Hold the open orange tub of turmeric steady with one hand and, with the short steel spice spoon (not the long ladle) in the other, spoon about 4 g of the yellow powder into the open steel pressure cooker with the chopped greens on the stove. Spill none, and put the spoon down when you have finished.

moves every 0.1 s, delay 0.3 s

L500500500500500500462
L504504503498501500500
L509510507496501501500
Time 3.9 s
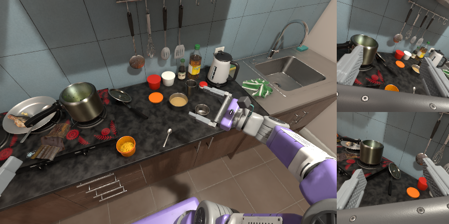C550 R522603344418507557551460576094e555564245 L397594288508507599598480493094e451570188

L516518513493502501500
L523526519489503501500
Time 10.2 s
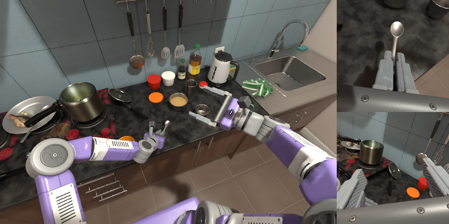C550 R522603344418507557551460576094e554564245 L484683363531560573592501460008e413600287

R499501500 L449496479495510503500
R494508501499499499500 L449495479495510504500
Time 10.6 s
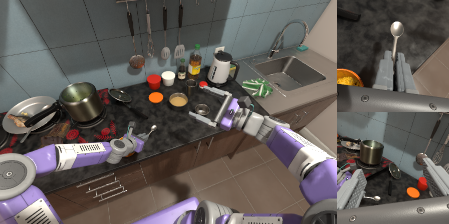C550 R522603344418507557550460576094e555564245 L463680353538567564585502447008e403591270

R475536504494497498500 L450496479495510503500
R470541504493496497500 L449495479495510504500e493494478
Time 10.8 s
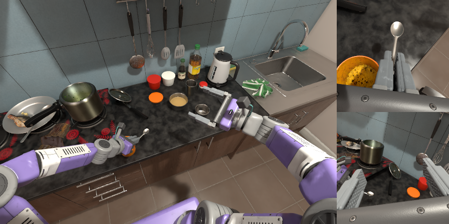C550 R520605344418508557549460577094e555564247 L452679349540570559581502441008e401588263

R468545505493496497500 L450496480495510504500e493497482
R467546505493496496500 L452496481495509503500
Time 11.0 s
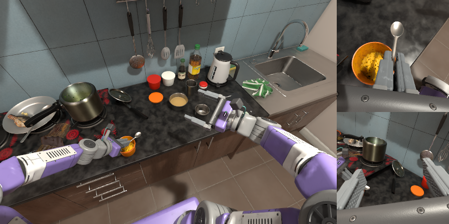C550 R515611345417512555548463580094e556564252 L442678344543573553577502436008e400586257

R467546504492496496500 L457496482496508503500
R467545504492497496500 L467497486497506502500
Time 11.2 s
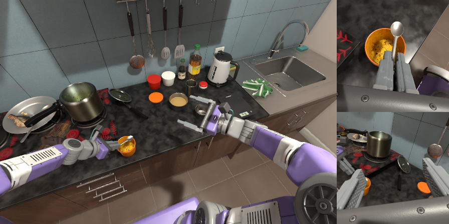C550 R509621346416516551544466583094e558564260 L431677340544576547572502430008e398585253

R467546503492497496500 L477499490497504502500
R467546503492497496500 L488500495498503501500
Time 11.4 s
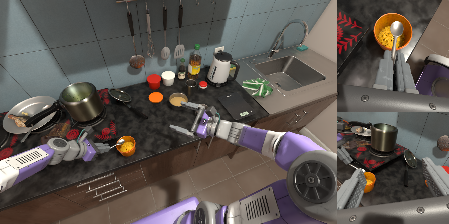C550 R502631347415521548541470586094e559565270 L421676336546579542567501426008e397585250

R468546503492497496500 L496500499
R468546502492497496500 L500500501500500500500
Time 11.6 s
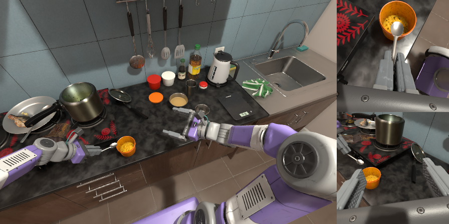C550 R494641348414526544538474589094e558568280 L414675333546580538564500423008e397585250

R467545502492497496500
R467545502492497496500 L500500500
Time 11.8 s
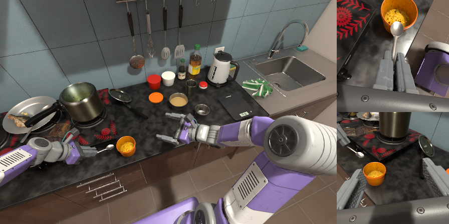C550 R487651349414531540535478591094e557571291 L412675332546581536562500422008e396585250

R467545502493497496500
R468546501493497496500
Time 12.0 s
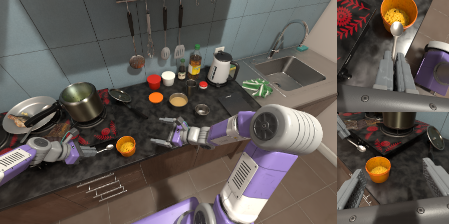C550 R480661349414536536532483593094e554576302 L412675332546581537562500422008e397585250

R468545501493497496500
R470542501493498496500
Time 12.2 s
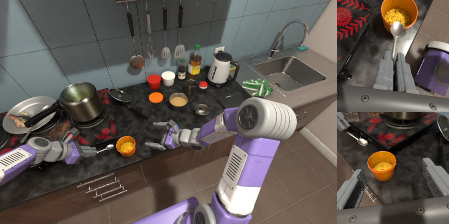C550 R473671350414540532529488595094e549582311 L412675332546581537563500422008e397585250

R473538500493498496500
R479529500495498496500
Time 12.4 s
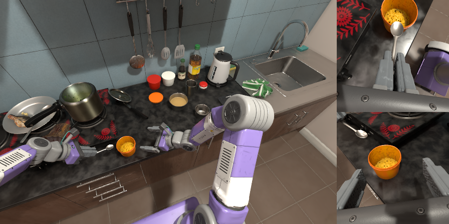C550 R466681350414544527526492596094e544589320 L412675332546581537563500422008e397585250

R485521500497499497500
R492510500498500499500
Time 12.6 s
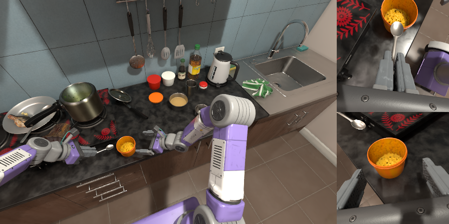C551 R459689350415548523525496597094e538595325 L412675332546581537563500422008e397585250

hold
hold
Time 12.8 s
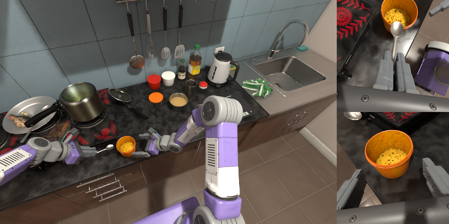C551 R455695350416551520523499597094e535599327 L412675332546581537563500422008e397585250

R501500500
R500501500 L501500501
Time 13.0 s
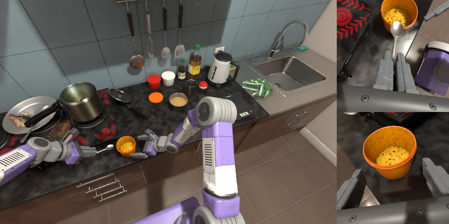C550 R454697350416551520523500597094e534600328 L412675332546581537563500422008e397585250

R498505501 L504500502498500502500
R495509501 L507501505496500505500
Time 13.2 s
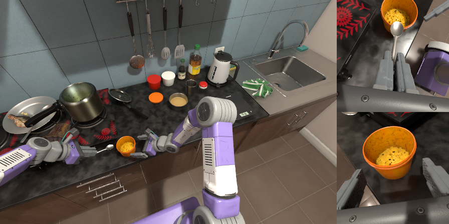C550 R454697350416551520523500597094e534600328 L412675332546581537563500422008e396585250

R492514501 L512501508494500508500
R489517502 L515501510493500509500
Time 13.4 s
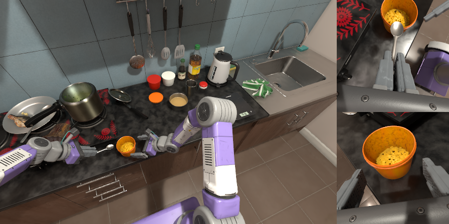C550 R453698350416551520523500597094e534600328 L413675332545582536563500422008e397585251

R487516502 L517501511492499511500
R487513502 L518501511491499512500
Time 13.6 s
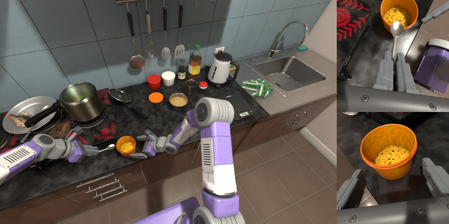C550 R452701350416551520523500597094e532603330 L415675334541585532562500422008e400583254

R486510503 L518500511491499513500
R486508503 L516500511492500511500
